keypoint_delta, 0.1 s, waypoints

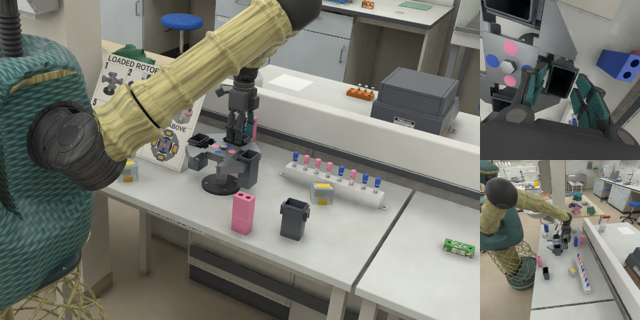R 53 740 1582, -1 100 -4, 51 4 86, 54. Base. Camera 881, 3 46 89, 100 -7 0

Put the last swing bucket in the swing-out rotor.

R504478492501500499500501500 B500500501
